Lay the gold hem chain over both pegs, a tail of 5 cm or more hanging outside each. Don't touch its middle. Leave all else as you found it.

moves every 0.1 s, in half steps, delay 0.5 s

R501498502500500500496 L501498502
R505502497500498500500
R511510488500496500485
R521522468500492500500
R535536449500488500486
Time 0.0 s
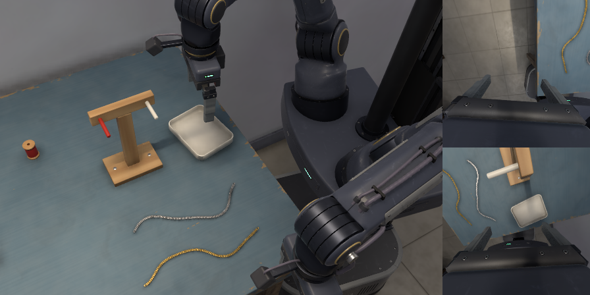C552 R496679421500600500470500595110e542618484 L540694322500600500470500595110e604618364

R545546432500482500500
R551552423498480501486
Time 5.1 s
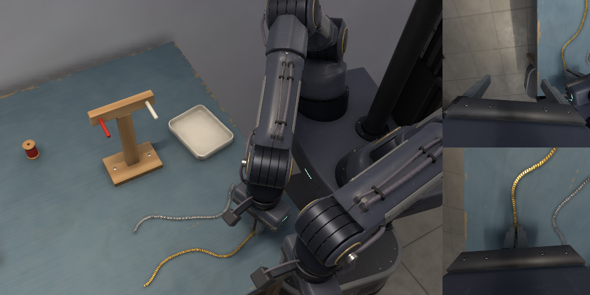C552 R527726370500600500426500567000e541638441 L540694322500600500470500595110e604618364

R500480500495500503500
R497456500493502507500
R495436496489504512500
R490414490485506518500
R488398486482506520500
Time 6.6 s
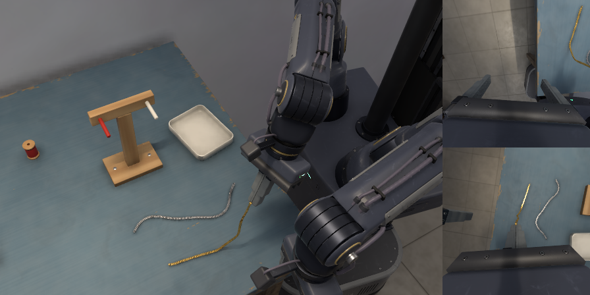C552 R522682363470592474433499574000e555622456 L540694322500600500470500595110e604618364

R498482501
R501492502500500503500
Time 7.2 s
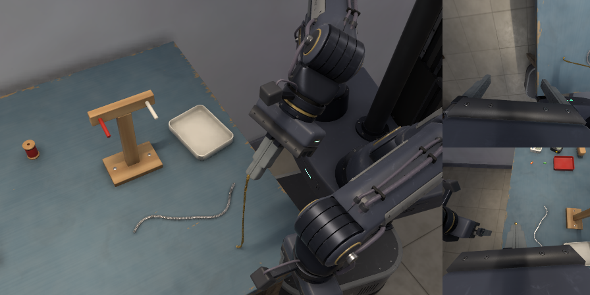C552 R519659359455581463437500578000e559620458 L540694322500600500470500595110e604618364

R501500504
hold
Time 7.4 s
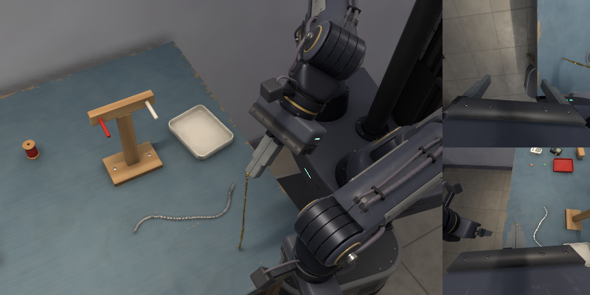C552 R519658359454581463437500578000e560620458 L540694322500600500470500595110e604618364

hold
hold
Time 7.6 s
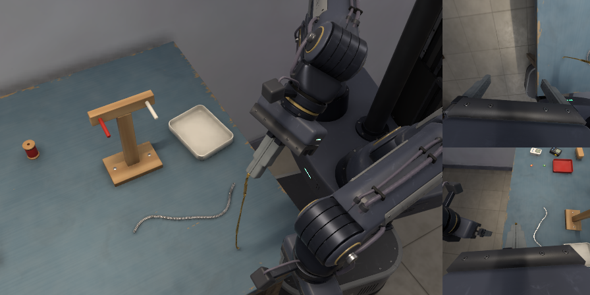C552 R519658359454581463437499578000e560620458 L540694322500600500470500595110e604618364

hold
hold
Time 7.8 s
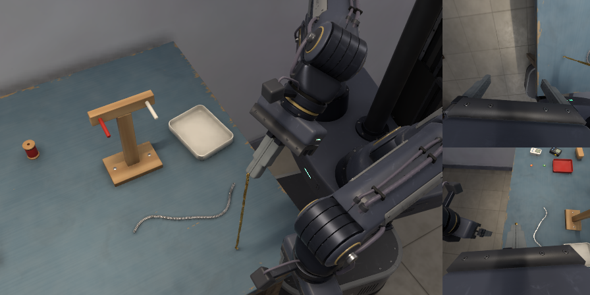C552 R519658359454581463437499578000e560620458 L540694322500600500470500595110e604618364

hold
hold
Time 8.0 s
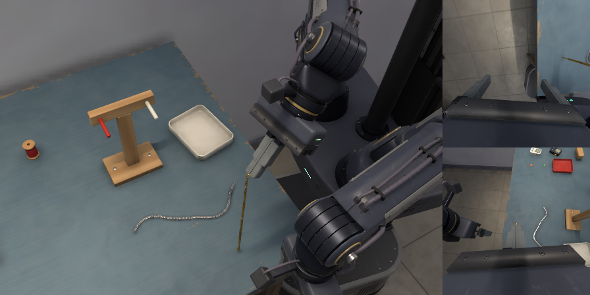C552 R519659359454581463437499578000e560620458 L540694322500600500470500595110e604618364

hold
hold
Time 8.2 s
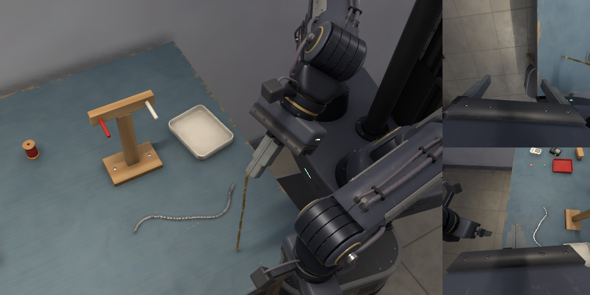C552 R519659359454581463437499578000e560620458 L540694322500600500470500595110e604618364

hold
hold
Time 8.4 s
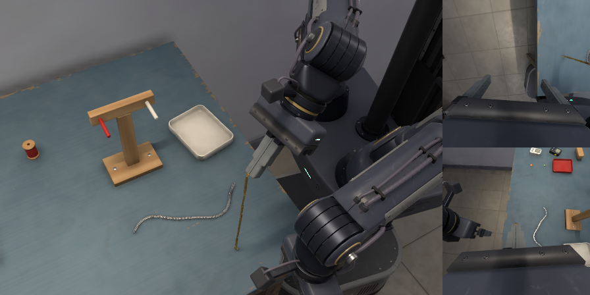C552 R519659359454581463437499578000e560620458 L540694322500600500470500595110e604618364

hold
hold
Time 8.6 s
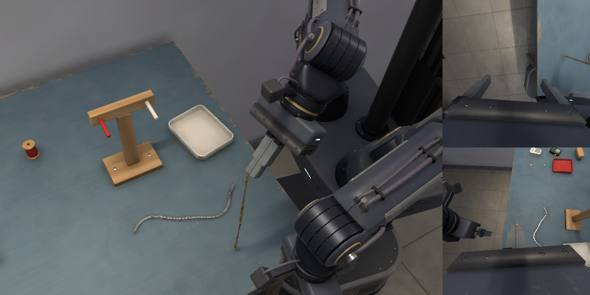C552 R519659359454581463437499578000e560620458 L540694322500600500470500595110e604618364

hold
hold
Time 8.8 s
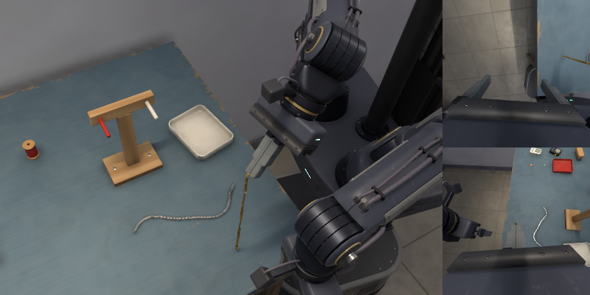C552 R519659359454581463437499578000e560620458 L540694322500600500470500595110e604618364

hold
hold
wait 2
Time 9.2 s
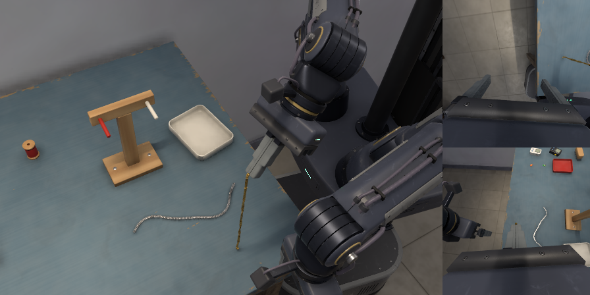C552 R519659359454581463437499578000e560620458 L540694322500600500470500595110e604618364

hold
hold
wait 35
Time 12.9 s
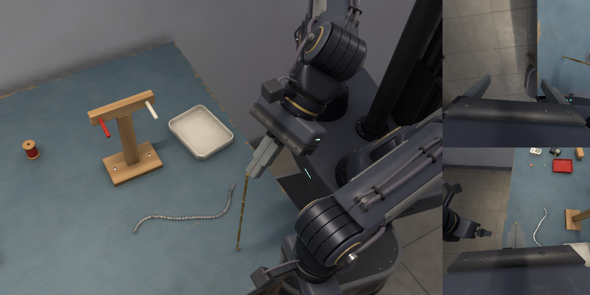C552 R519659359454581463437499578000e560620458 L540694322500600500470500595110e604618364

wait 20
R498496504
R492492506498500501500
R481484508
R473478510497500502500
R462474512495500503500
R451470517496500505500
R437468522496502505500
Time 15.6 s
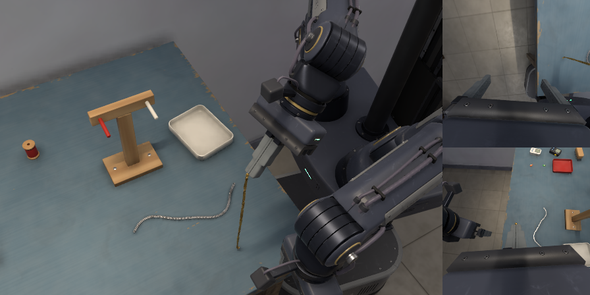C552 R518658360454581463437500578000e559620458 L540694322500600500470500595110e604618364

R426466523495502506500
R414466527493500507500
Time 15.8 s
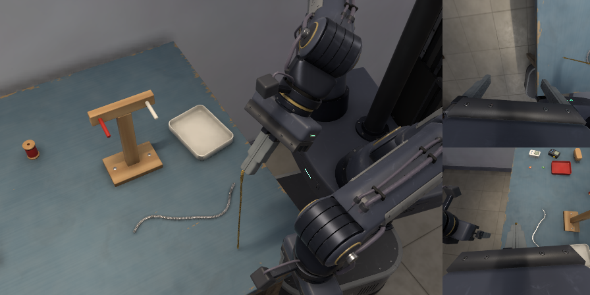C552 R515656360453580462437500578000e558620459 L540694322500600500470500595110e604618364

R406466530493500507500
R398472533494500509500
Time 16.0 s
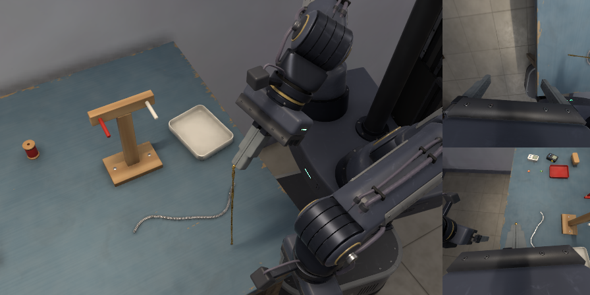C552 R510653362452579461437500578000e557620460 L540694322500600500470500595110e604618364

R397478531494500509500
R397482534491500509500
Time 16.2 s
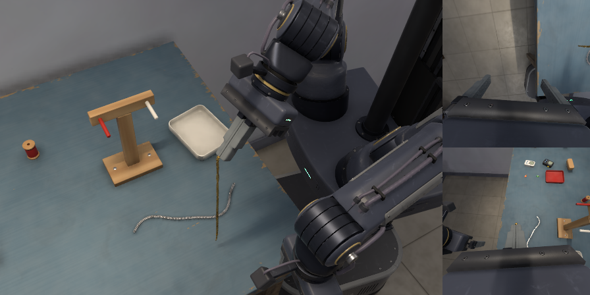C552 R502650364450577460438500578000e554620461 L540694322500600500470500595110e604618364

R398486535491500509500
R401488540494502509500
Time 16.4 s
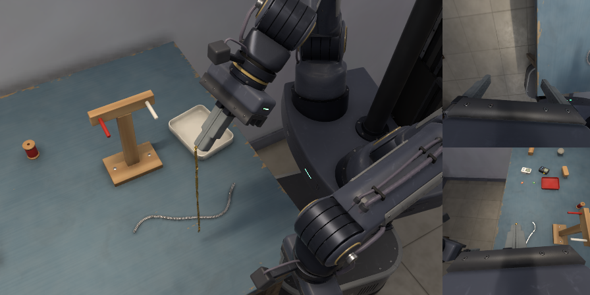C552 R492646366448575458437500578000e550620462 L540694322500600500470500595110e604618364

R406490544495502506500
R417490549495500506500
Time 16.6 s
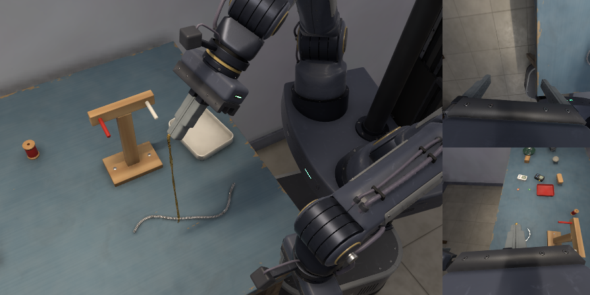C552 R481644369446572457437500578000e546622463 L540694322500600500470500595110e604618364

R426492555496500505500
R446492555498500504500
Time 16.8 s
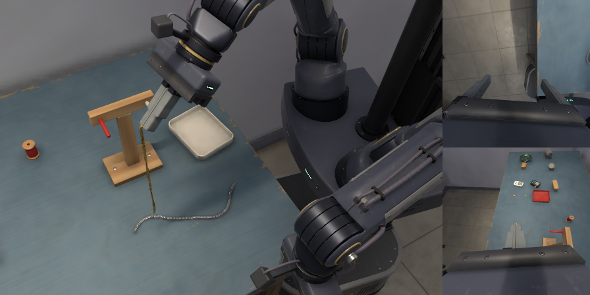C552 R470643373444569455437501578000e542623464 L540694322500600500470500595110e604618364

R465494554498500504500
R488496555
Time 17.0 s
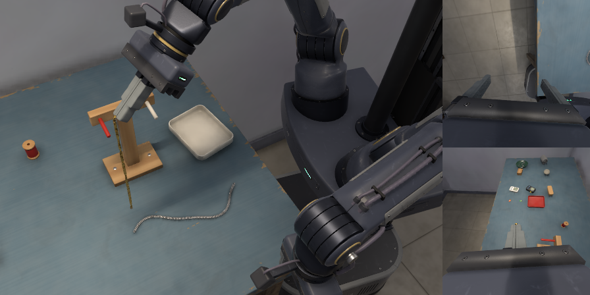C552 R460642377442567454438500578000e537624465 L540694322500600500470500595110e604618364

R506500557
R525502553
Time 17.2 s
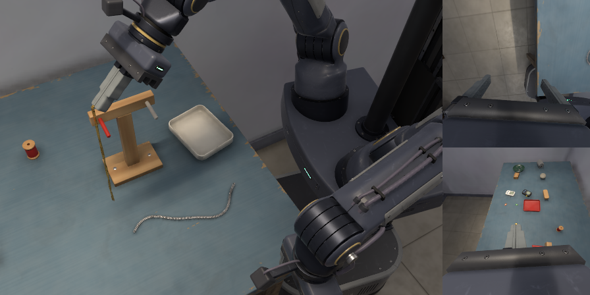C552 R452642382441566453438500578000e534625468 L540694322500600500470500595110e604618364

R539504551500500497500
R553508548
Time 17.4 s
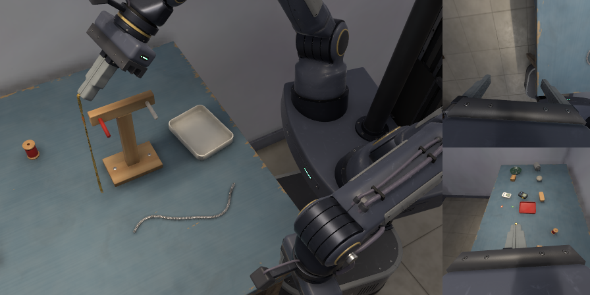C552 R447641387440565452438500578000e533625472 L540694322500600500470500595110e604618364

R563512544
R572518543502500499500
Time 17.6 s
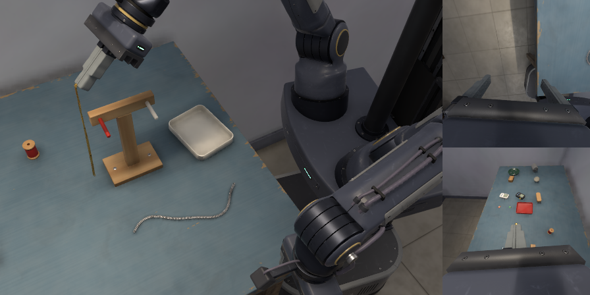C552 R447641393440564452438500578000e534623477 L540694322500600500470500595110e604618364

R572522540503500498500
R571532538502500496500
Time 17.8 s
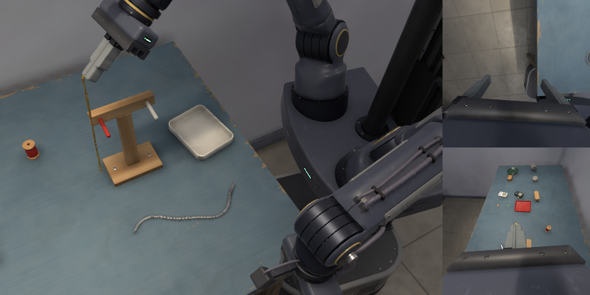C552 R451642398440565452438500578000e538620483 L540694322500600500470500595110e604618364

R567542536502500496500
R562550532502500496500
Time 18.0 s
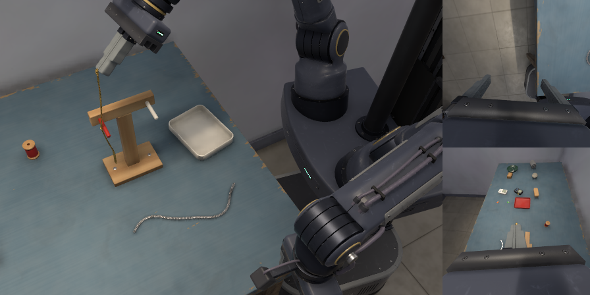C552 R457643403441565452438501578000e543617490 L540694322500600500470500595110e604618364

R558556530
R548564527503500498500
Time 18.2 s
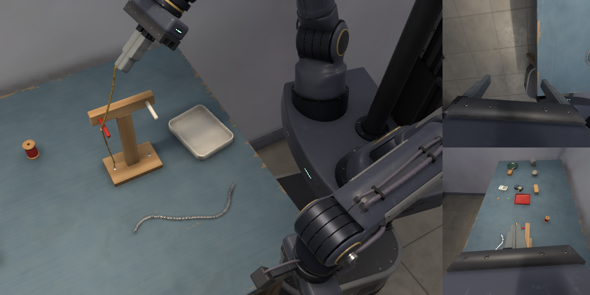C552 R465645407441565453438500578000e548615496 L540694322500600500470500595110e604618364

R542572524503500498500
R534576517502500496500
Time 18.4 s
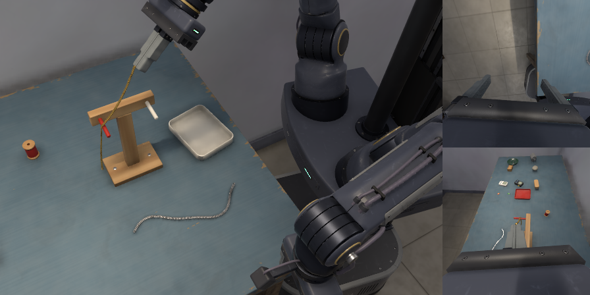C552 R472650410442566453438501578000e552614501 L540694322500600500470500595110e604618364

R528576515502500496500
R517578510502500496500
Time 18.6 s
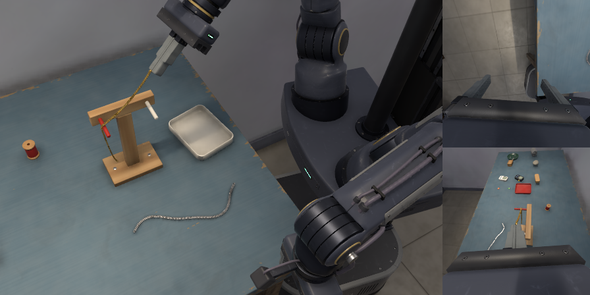C552 R477656413442567453438501578000e556614506 L540694322500600500470500595110e604618364

R509578506502500496500
R500572500502500496500
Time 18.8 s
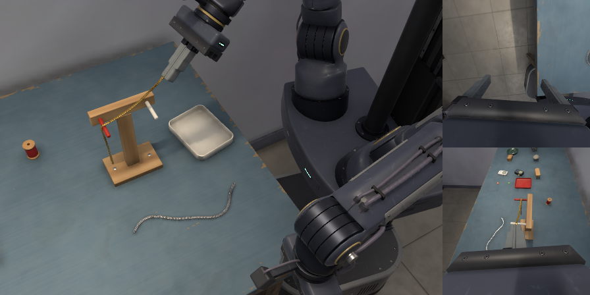C552 R482664416443568454438500578000e558614508 L540694322500600500470500595110e604618364

R492564496503500498500
R481556491503500498500
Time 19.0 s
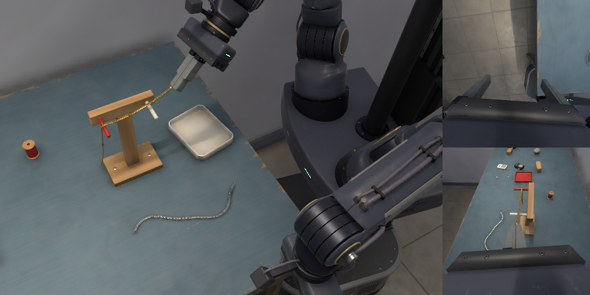C552 R485672417444569455438500578000e558614509 L540694322500600500470500595110e604618364

R476546487
R472534488500500497500
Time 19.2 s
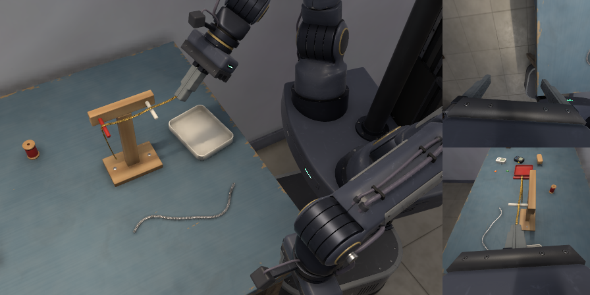C552 R485680418445570455438501578000e557614507 L540694322500600500470500595110e604618364

R474524487500500497500
R481514491
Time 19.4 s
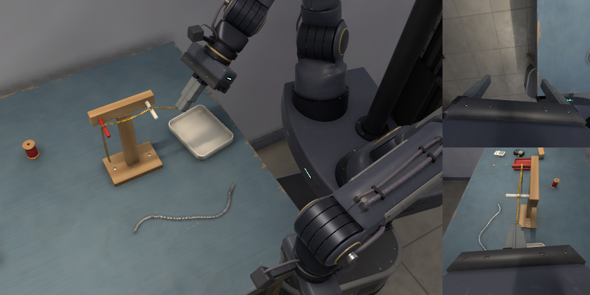C552 R485687417445571456438500578000e555614504 L540694322500600500470500595110e604618364

R489508495
hold
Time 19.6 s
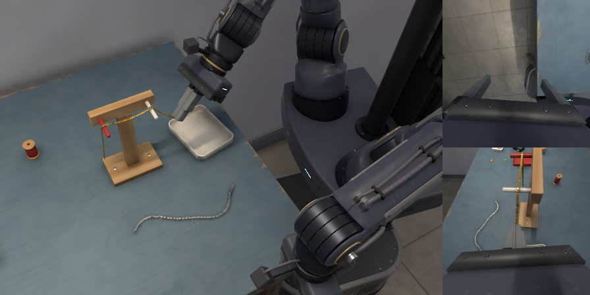C552 R482692416446572457438500578000e552614499 L540694322500600500470500595110e604618364

hold
R501498502
